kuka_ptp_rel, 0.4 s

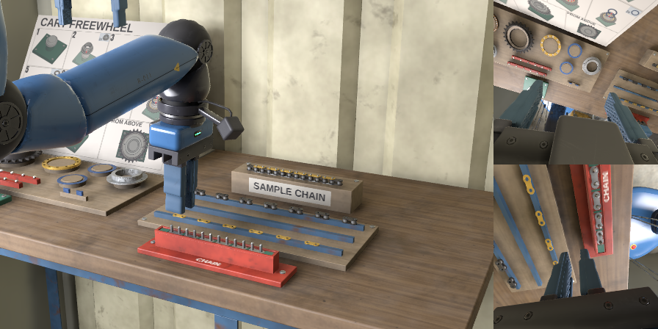R joints 18 -1 103 4 -102 -97, 413 -309 62, 1 6 -100, -99 17 0, 16. L joints -28 50 65 0 -115 28, 615 -67 294, 0 0 -100, 0 -100 0, 94. Torso joints 806. Base. Camera -433 -676 420, 91 29 -31, 30 -95 0

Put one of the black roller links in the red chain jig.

R: PTP_REL {A1 -6.13, A2 11.01, A3 -14.24, A4 -1.98, A5 3.96, A6 5.99}
L: PTP_REL {A1 -0.04, A2 -0.21, A3 0.54, A4 -0.02, A5 -0.27, A6 0.03}
